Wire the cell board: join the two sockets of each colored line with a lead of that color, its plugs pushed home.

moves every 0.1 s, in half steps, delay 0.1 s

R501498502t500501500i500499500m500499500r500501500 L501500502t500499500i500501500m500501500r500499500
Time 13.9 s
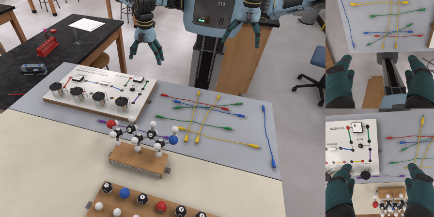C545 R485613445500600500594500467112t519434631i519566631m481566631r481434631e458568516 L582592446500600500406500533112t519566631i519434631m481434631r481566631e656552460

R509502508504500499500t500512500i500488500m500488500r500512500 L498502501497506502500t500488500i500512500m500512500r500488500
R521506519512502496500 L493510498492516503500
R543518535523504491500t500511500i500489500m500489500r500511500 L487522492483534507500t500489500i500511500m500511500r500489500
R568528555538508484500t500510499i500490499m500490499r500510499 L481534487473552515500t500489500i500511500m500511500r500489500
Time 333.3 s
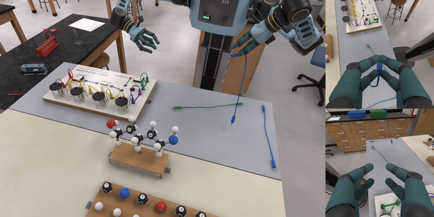C545 R491619479579547461455500411025t519480631i519520631m481520631r481479631e459581579 L576594429450581531552499585000t519505631i519494631m481490631r481507631e653594451

B519498512
B510499507
hold
B501500500
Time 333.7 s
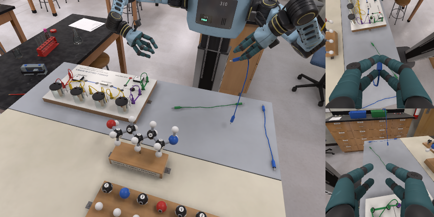C545 R489619470580547463458500409025t519480631i519520631m481520631r481479631e454581567 L576594423449581529550499587000t519505631i519494631m481490631r481507631e652594446

B502500501
B503500502
B504500502
B505499503
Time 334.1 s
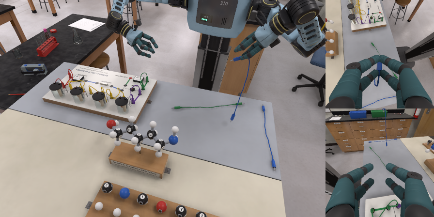C545 R489619469580547463458500409025t519480631i519520631m481520631r481479631e453581565 L576593422449581529549500587000t519505631i519494631m481490631r481507631e652594445

B506499504
B507499504
B508499504
B509499505
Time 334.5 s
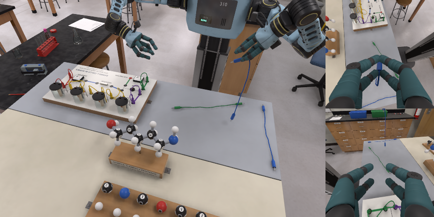C545 R489619466581547464459500409025t519480631i519520631m481520631r481479631e452581562 L576593420449581528548500588000t519505631i519494631m481490631r481507631e652594444

B509499506
B509499506
B510499506
B510499506
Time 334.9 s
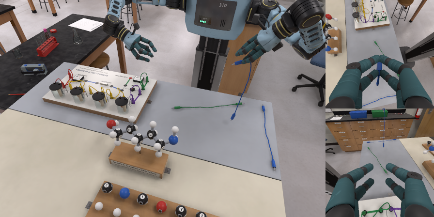C545 R488619461581547466461500408025t519480631i519520631m481520631r481479631e450581556 L576594416448581528547500588000t519505631i519494631m481490631r481507631e652594442

B510499506
B511499506
B511499507
B511499507
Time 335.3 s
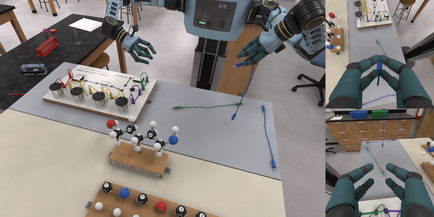C545 R487619455582547467462500407025t519480631i519520631m481520631r481479631e447581550 L576593412448581527545500589000t519505631i519494631m481490631r481507631e651594439

B511499506
B510499506
B510499506
B509499506
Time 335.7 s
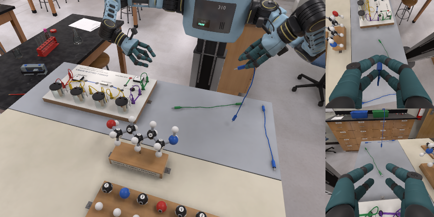C545 R487619449582547469464500407025t519480631i519520631m481520631r481479631e445581543 L577594408447581526543500590000t519505631i519494631m481490631r481507631e651594437

B509499505
B508499505
B508499505
B507499504
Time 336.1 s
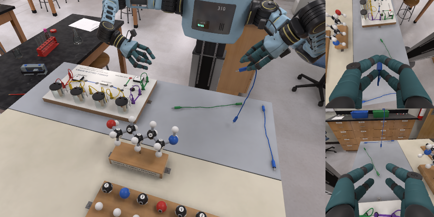C545 R487619445583547470466500406025t519480631i519520631m481520631r481479631e443581538 L577593405447581525542500591000t519505631i519494631m481490631r481507631e651594434

B506499503
B505499503
B504499503
B503500502
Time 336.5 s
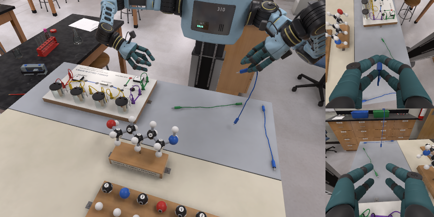C545 R486619441583547471467500406025t519480631i519520631m481520631r481479631e442581534 L577593403447581524541500591000t519505631i519494631m481490631r481507631e651594433

hold
hold
B501500501
hold
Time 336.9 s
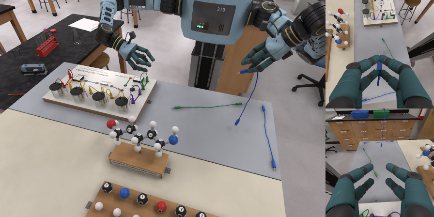C545 R487619441583547471467500406025t519480631i519520631m481520631r481479631e442581533 L577593402447581524541500591000t519505631i519494631m481490631r481507631e651594432

B502499501
B503499501
B504500502
B504500503
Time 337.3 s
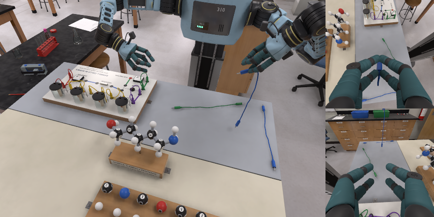C545 R486619440583547471467500405025t519480631i519520631m481520631r481479631e441581532 L577593401447581524540500591000t519505631i519494631m481490631r481507631e651594432

B505499503
B505499503
B505500503
B505500503
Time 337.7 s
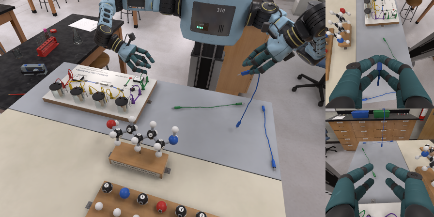C545 R486619437584547472468500405025t519480631i519520631m481520631r481479631e440581529 L577593400446581523540500592000t519505631i519494631m481490631r481507631e651594431

B505499503
B504499503
B503500502
B502500501
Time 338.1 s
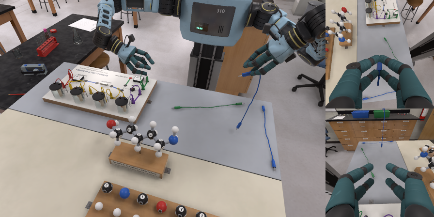C545 R486619434584547473469500405025t519480631i519520631m481520631r481479631e439581526 L578594398446581523539500592000t519505631i519494631m481490631r481507631e651594430

B502500501
hold
hold
hold
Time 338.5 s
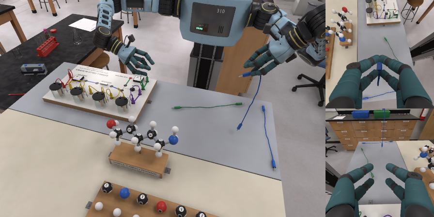C545 R486619433584547473469500405025t519480631i519520631m481520631r481479631e439581525 L578593397446581523539500592000t519505631i519494631m481490631r481507631e651594429

hold
hold
hold
R500502503 L497512502502500503500e508500504
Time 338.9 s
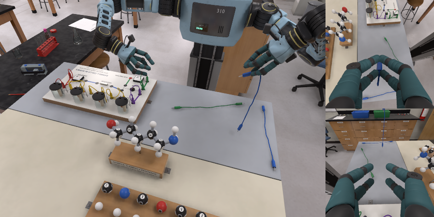C545 R486619434584547473469500405025t519480631i519520631m481520631r481479631e439581524 L578593397446581523539500592000t519505631i519494631m481490631r481507631e651594429

R497504502 L494528505503500508500e517506510
R492508503 L484554509505500514500e526522518
R488512504 L475576513507500520500e527538523
R485516506 L459590518509500523500e518556524
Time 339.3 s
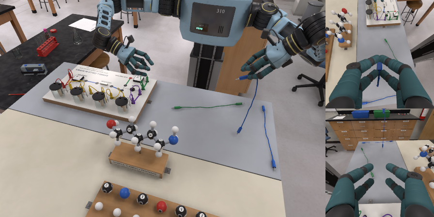C545 R485620434584547473469500405025t519480631i519520631m481520631r481479631e439581525 L576599398443578525539500592000t519505631i519494631m481490631r481507631e653595431

R482518506 L443596524509500523500e503566520
R480518507 L428594531508500521500
R480518507 L416592537507500520500
R480518507 L406590542507500517500
